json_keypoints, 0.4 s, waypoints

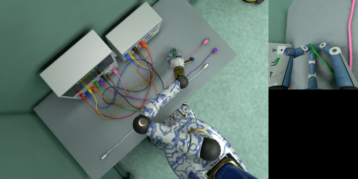R 533 -280 14, 62 -52 -59, -44 38 -81, 13, tips 0 -15 147, 14 3 145, -14 3 146. Base. Camera 454 125 1274, 6 -5 -100, -66 -75 0
{"arm": {"points": [458.0, -218.0, 84.4, 540.2, -286.4, 27.4, 525.4, -273.6, 0.5], "thumb": [0.0, -15.4, 146.5], "index": [14.1, 3.2, 145.4], "middle": [-13.8, 3.2, 146.0]}, "base": [0.0, 0.0, 0.000]}

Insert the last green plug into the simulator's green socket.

{"arm": {"points": [459.1, -217.8, 78.5, 538.3, -283.5, 15.9, 529.4, -275.7, -0.3], "thumb": [0.0, -8.4, 142.8], "index": [5.2, 2.5, 141.7], "middle": [-4.1, 1.8, 141.9]}, "base": [0.1, 0.0, 0.000]}
